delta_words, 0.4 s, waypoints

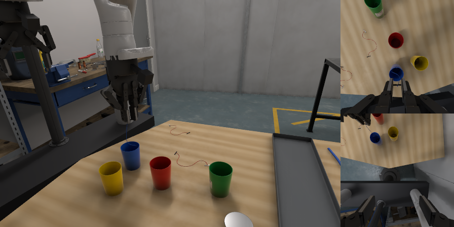R -359 80 515, 0 100 0, -56 0 -83, 85. L -118 208 492, 2 100 -7, -67 -4 -74, 17. Camera 1241, -2 40 91, 100 5 0

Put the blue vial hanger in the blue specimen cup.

R right 0 L left 7 down 62 away 5 tipaway 3 tipleft 1 close 17
